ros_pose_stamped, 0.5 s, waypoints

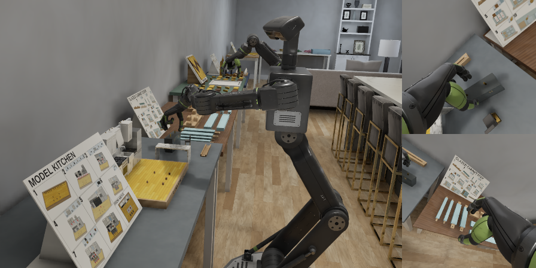R 301 -499 317, 1 -1 -100, 98 -17 1, 67, tips 15 5 125, 24 88 126, 6 88 125, -10 40 66, -22 39 59. L 552 -153 78, 0 1 -100, -100 9 0, 57, tips 15 -11 124, 23 -82 125, 6 -83 125, -10 -40 66, -21 -39 60. Base. Camera 131 1687 598, 14 -95 -28, -99 -16 4
right_pose: {position: {x: 0.3008, y: -0.4988, z: 0.3173}, orientation: {x: 0.766, y: 0.643, z: 0.002, w: 0.006}}
right_gripper: {position: 0.0675}
right_thumb: {thumb_x: 0.0147, thumb_y: 0.0054, thumb_z: 0.1246}
right_index: {index_x: 0.0240, index_y: 0.0881, index_z: 0.1256}
right_middle: {middle_x: 0.0062, middle_y: 0.0878, middle_z: 0.1252}
right_ring: {ring_x: -0.0098, ring_y: 0.0400, ring_z: 0.0658}
right_little: {little_x: -0.0215, little_y: 0.0394, little_z: 0.0592}
left_pose: {position: {x: 0.5521, y: -0.1529, z: 0.0782}, orientation: {x: -0.675, y: 0.737, z: 0.003, w: 0.002}}
left_gripper: {position: 0.0569}
left_thumb: {thumb_x: 0.0151, thumb_y: -0.0108, thumb_z: 0.1242}
left_index: {index_x: 0.0233, index_y: -0.0823, index_z: 0.1251}
left_middle: {middle_x: 0.0065, middle_y: -0.0832, middle_z: 0.1251}
left_ring: {ring_x: -0.0098, ring_y: -0.0403, ring_z: 0.0659}
left_little: {little_x: -0.0214, little_y: -0.0389, little_z: 0.0597}
base: {forward: 0.0000, left: 0.0000, turn_left: 0.000}

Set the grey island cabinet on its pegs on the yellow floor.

right_pose: {position: {x: 0.3010, y: -0.4987, z: 0.3173}, orientation: {x: 0.766, y: 0.643, z: 0.002, w: 0.006}}
right_gripper: {position: 0.0679}
right_thumb: {thumb_x: 0.0148, thumb_y: 0.0050, thumb_z: 0.1245}
right_ring: {ring_x: -0.0098, ring_y: 0.0399, ring_z: 0.0653}
right_little: {little_x: -0.0213, little_y: 0.0395, little_z: 0.0593}
left_pose: {position: {x: 0.5548, y: -0.1534, z: 0.0389}, orientation: {x: -0.675, y: 0.738, z: 0.003, w: 0.002}}
left_gripper: {position: 0.0571}
left_thumb: {thumb_x: 0.0152, thumb_y: -0.0106, thumb_z: 0.1242}
left_index: {index_x: 0.0233, index_y: -0.0824, index_z: 0.1251}
left_middle: {middle_x: 0.0065, middle_y: -0.0831, middle_z: 0.1252}
left_ring: {ring_x: -0.0096, ring_y: -0.0401, ring_z: 0.0665}
left_little: {little_x: -0.0211, little_y: -0.0389, little_z: 0.0591}
